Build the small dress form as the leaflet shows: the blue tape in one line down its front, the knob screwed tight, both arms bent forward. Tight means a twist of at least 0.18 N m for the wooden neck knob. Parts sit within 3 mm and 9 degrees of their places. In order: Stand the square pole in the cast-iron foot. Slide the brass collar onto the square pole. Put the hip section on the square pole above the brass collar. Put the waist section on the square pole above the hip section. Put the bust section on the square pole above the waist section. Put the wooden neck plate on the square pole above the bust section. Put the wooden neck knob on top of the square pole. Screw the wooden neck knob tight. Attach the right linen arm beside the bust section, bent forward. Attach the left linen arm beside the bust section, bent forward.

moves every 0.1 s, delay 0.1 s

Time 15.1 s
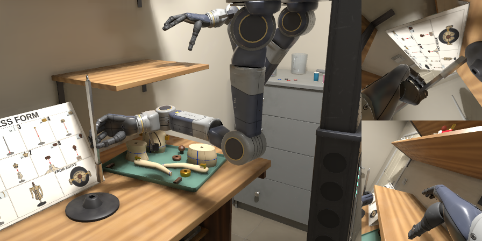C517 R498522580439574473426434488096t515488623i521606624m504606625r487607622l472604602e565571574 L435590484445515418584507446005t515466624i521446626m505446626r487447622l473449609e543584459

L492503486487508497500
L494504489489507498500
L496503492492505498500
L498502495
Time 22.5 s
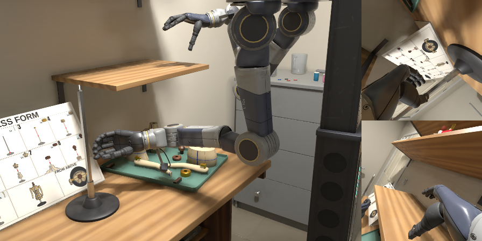C517 R498522580439574473426434488096t515488623i521606624m504606625r487607622l472604602e565571574 L438600488435501424575490435026t515474624i521433626m504433625r487432622l472430609e549583458

hold
Lt500501500i500498500
L501499500t500509502i499488502m500508494r500505498l501501500
Lt500522502i497475502m501519478r501519485l503514495
Lt500530500i495470499m501521462r502529464l507529479
Lt500529497i495473496m501513460r503521453l506529461
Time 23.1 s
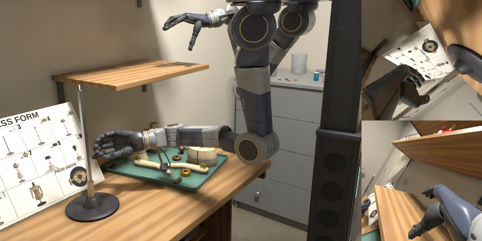C517 R498522580439574473426434488096t515488623i521606624m504606625r487607622l472604602e565571574 L438600488435501424575490435042t515488627i519415628m505447611r488445613l474438607e549583458

Li498485496m501506475r501508461l504516460
Li498490497m501502487r500499480
Lm501501494r500499493l500500490
Lm500500496
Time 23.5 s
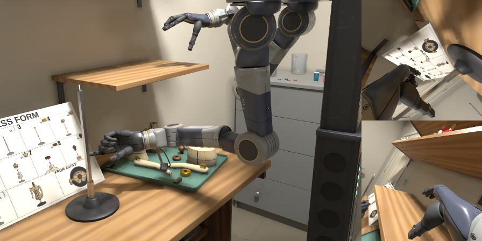C517 R498522580439574473426434488096t515488623i521606624m504606625r487607622l472604602e565571574 L438600488435501424575490435070t515511623i515395624m506457577r490460568l479461564e549583458

L502500502502499498500t501489501i500509501r500500499l500500496
L505501508505498496500i500512501r500500499
L508502515508497494500t500486501i500512501
L511503519511496491500t500489500i500513500
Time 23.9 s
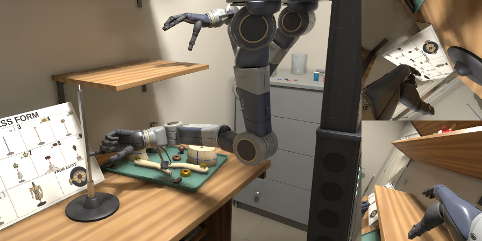C517 R498522580439574473426434488096t515488623i521606624m504606625r487607622l472604602e565571574 L439601491436508423576490436056t516502624i515405625m506456575r490460566l479461560e546584459

L514503521513496489500t499488500i500512500
L515503521514496488500t500497500i500505500m500500499
L516503520514496488500t500492500i500508500m500500497r500500498l500499498
L517503518514496488500t500501500i500501500m500500499r500499500l500499500
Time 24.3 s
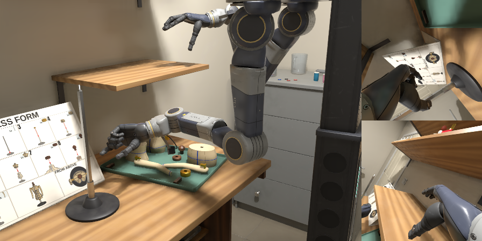C517 R498522580439574473426434488096t515488623i521606624m504606625r487607622l472604602e565571574 L445604500444533424578490439040t515491625i515416625m506456574r490460566l479461560e539583460

L517503516514496489500t500496500i500506500r500500499e486499503
L518503515514496489500t500499500i500499500m500500502r500500501
L518503513514496488500t500497500i500503500m500500501
L519503513514497488500t500499500i500498500
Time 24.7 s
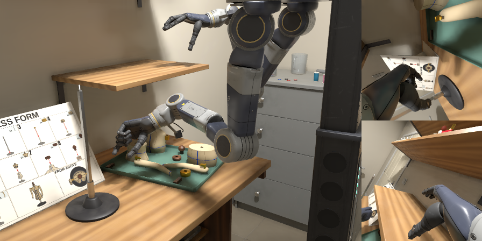C517 R498522580439574473426434488096t515488623i521606624m504606625r487607622l472604602e565571574 L453607508456557431580490441035t515488625i515420625m506456574r490460565l478460560e534583461

L520503512515497489500
L521504511515496489500
L521505510514497489500
L521505509514497489500
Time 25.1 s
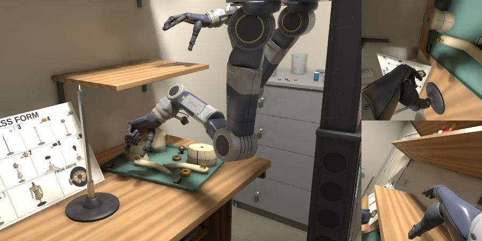C517 R498522580439574473426434488096t515488623i521606624m504606625r487607622l472604602e565571574 L462609515470578444581490443035t515487625i515419625m506456574r490460566l478460560e536583461

L522505508515497490500
L524506508516497491500
L524506507516497491500
L524507506516497491500
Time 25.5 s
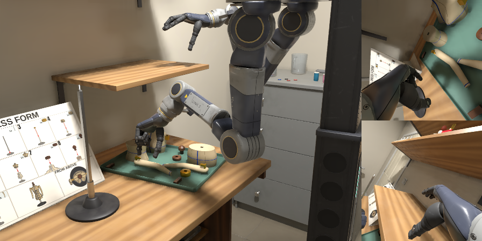C517 R498522580439574473426434488096t515488623i521606624m504606625r487607622l472604602e565571574 L472613520484592464583492444035t515487625i515419625m506456574r490460566l478460560e543584459

L524507505516497491500
L523507503516497492500
L523508503516497492500
L522508502517498492500
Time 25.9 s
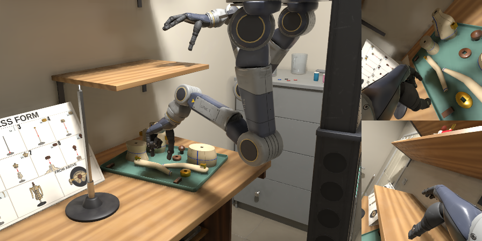C517 R498522580439574473426434488096t515488623i521606624m504606625r487607622l472604602e565571574 L483616523497599487584496446035t515487625i515419625m506456574r490460566l478460560e556582456

L522508501517499491500
L521508501516499491500
L519508500516499491500
L517508499516499491500
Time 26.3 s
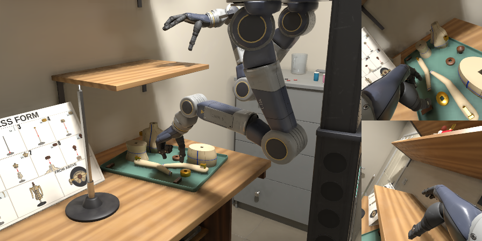C517 R498522580439574473426434488096t515488623i521606624m504606625r487607622l472604602e565571574 L493620526510599513585498447035t515487625i515419625m506456574r490460566l478460560e570579454

L515507498515500491500
L513507498515501491500
L511505498513501492500
L508504498510501494500
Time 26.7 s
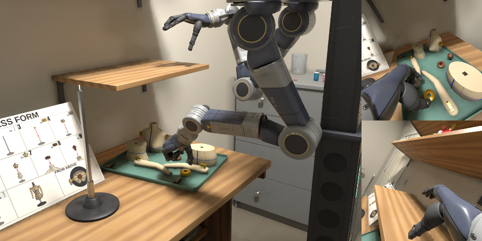C517 R498522580439574473426434488096t515488623i521606624m504606625r487607622l472604602e565571574 L499623526522591535585500447035t515487625i515419625m506456574r490460566l478460560e576576453

L504502499506501496500
L502500499503500498500
hold
hold
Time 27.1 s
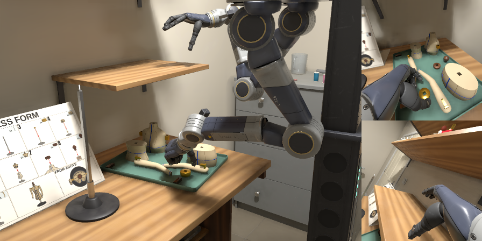C517 R498522580439574473426434488096t515488623i521606624m504606625r487607622l472604602e565571574 L501623526527587542584500446035t515487625i515419625m506456574r490460566l478460560e577575452

hold
hold
L501510499
L500521498e499501504
L500523498
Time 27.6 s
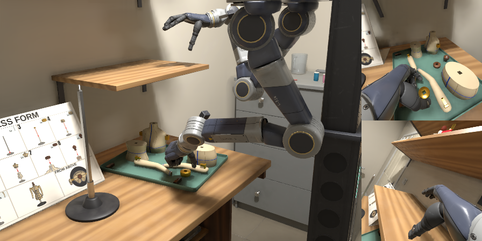C517 R498522580439574473426434488096t515488623i521606624m504606625r487607622l472604602e565571574 L501628526527587542584500446035t515487625i515419625m506456574r490460566l478460560e576576453

L501520499
L501512499
hold
hold
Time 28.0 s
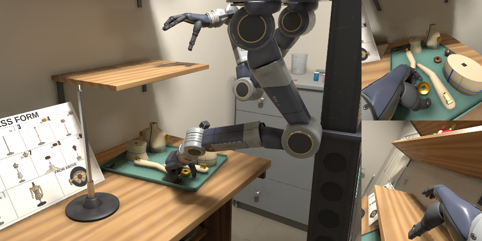C517 R498522580439574473426434488096t515488623i521606624m504606625r487607622l472604602e565571574 L501633526527587542584500446035t515488625i515419625m506456574r490460566l478460560e576576453

L501500500t500496500i500504500
Lt500495500i500505500
Li500505500
Li500505500
Lt499496500i500505500
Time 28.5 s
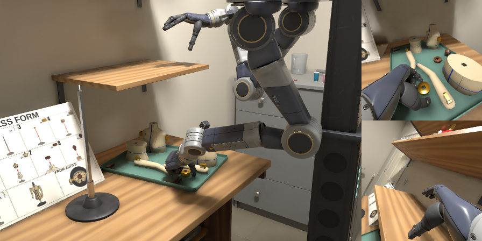C517 R498522580439574473426434488096t515488623i521606624m504606625r487607622l472604602e565571574 L501633526527587542584500446029t516485625i515424625m506456574r490460566l478460560e576576453

Lt499496500i500505500
Lt499495500i500505500
Lt499495500i500505500
Lt499494500i500499500
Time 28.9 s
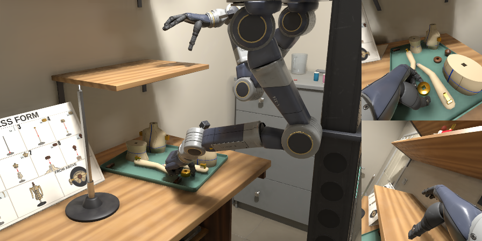C517 R498522580439574473426434488096t515488623i521606624m504606625r487607622l472604602e565571574 L501633526527587542584500446024t516482625i515429626m506457574r490460566l478460560e576576453

Lt499493500i500499500
Lt499493499i500498500
Li500505499
Lt500489497i501512498m500500498r500500498l501500498
Lt500484496i502518496m500500497r500500497
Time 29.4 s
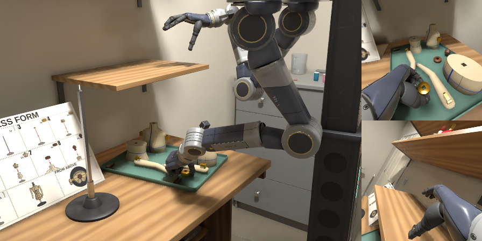C517 R498522580439574473426434488096t515488623i521606624m504606625r487607622l472604602e565571574 L501633526527587542584500446020t516478625i515429625m506456573r490460565l479460559e576576453

Lt500487497i501513497m500500497l501500497
Lt500492499i501507499m500500497r500500497
Lm500500497r500500497l500500498
Lm500500497l500500498
Lt500492498m500500497r500500497l500500498
hold
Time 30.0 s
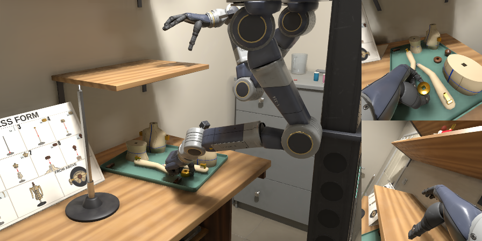C517 R498522580439574473426434488096t515488623i521606624m504606625r487607622l472604602e565571574 L501633526527587542584500446020t516478625i516429626m506456567r490460560l479460555e576576453

Lm500500497r500499497l500499498
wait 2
L501488499m500499498r500499499l500499498
L500475499
L495467499t501491499i501509498r499499499
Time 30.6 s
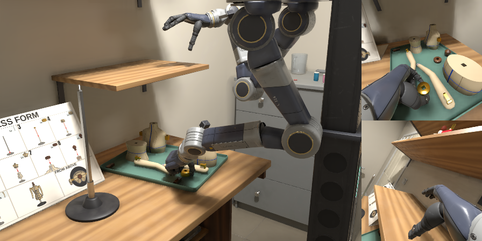C517 R498522580439574473426434488096t515488623i521606624m504606625r487607622l472604602e565571574 L501630526527587542584500446020t515478624i516429626m506456564r490459557l478459552e577576453

L490465498499499499500r499499499
L478463495498496499500t501489498i501511497
L468463492498494499500t501487497i501512497r500499499
L465462488499492498500t501485497i501513497
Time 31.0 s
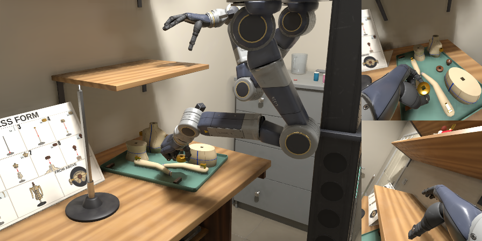C517 R498522580438574473426434488096t515488623i521606624m504606625r487607622l472604602e565571574 L494615524526587542587498450020t515478625i515430625m506455563r490458556l478458551e571578455

L466460484499490498500t502484496i502515496m500500499
L470459481499488499500t502482496i502517496
L474459478500487500500
L476458475500486501500
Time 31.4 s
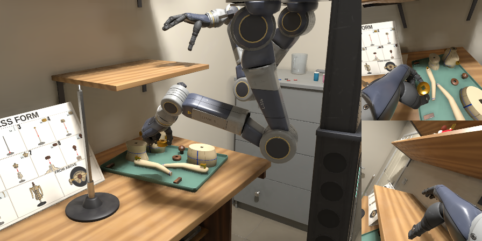C517 R498522580439574473426434488096t515488623i521606624m504606625r487607622l472604602e565571574 L479597517521587544593496465019t516477624i515430625m506455563r490457556l478458551e560582459

L478458475500485501500
L479458474500484502500
L480457474501484503500
L480457474501484503500
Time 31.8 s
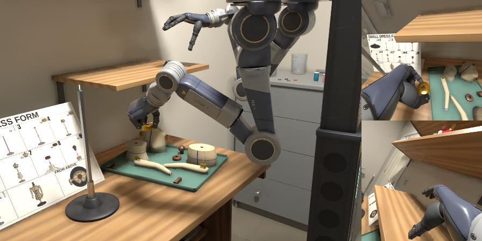C517 R498522580439574473426434488096t515488623i521606624m504606625r487607622l472604602e565571574 L470581507509587548599498485019t516477624i515430625m506455563r490457556l478458551e551583460

L480457475501484503500
L479457476501484504500
L478458477501485504500
L477458478501485504500
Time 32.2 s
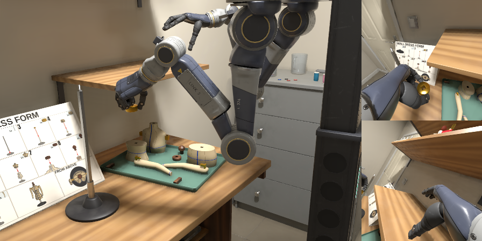C517 R498522580439574473426434488096t515488623i521606624m504606625r487607622l472604602e565571574 L459560494490586549599504513019t516477624i515430625m506455563r490457556l478458551e529582462

L475458479501484504500
L472460481501483504500e449480501
L470462483501483503500
L469468485501483501500
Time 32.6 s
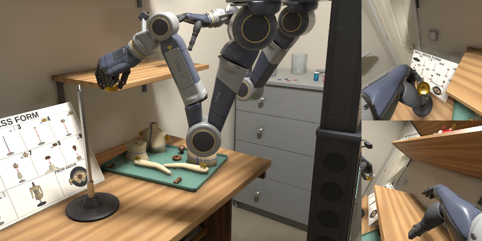C517 R498522580439574473426434488096t515488623i521606624m504606625r487607622l472604602e565571574 L447542485473585546593509537019t516477624i515430625m506455563r490457556l478458551e506574463

L470477487502482499500
L475489490501482497500
L481499493500484495500
L488505495500488494500
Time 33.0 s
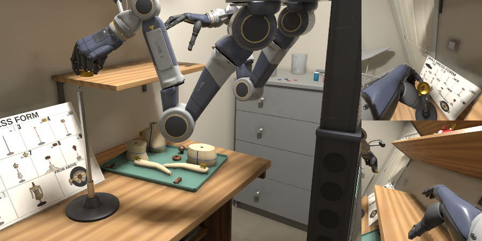C517 R498522580439574473426434488096t515488623i521606624m504606625r487607622l472604602e565571574 L434535479465585539580505560019t516477624i515430625m506455563r490457556l478458551e495566465

L494507497501492495500
L498504499500496498500
hold
hold
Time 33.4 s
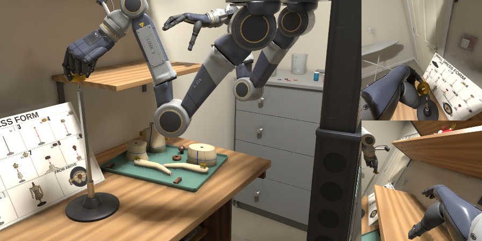C517 R498522580439574473426434488096t515488623i521606624m504606625r487607622l472604602e565571574 L431537477466587536573500568019t516477624i515430625m506455563r490457556l478458551e495565465

hold
Lt501483496
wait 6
L502502500
L501505500
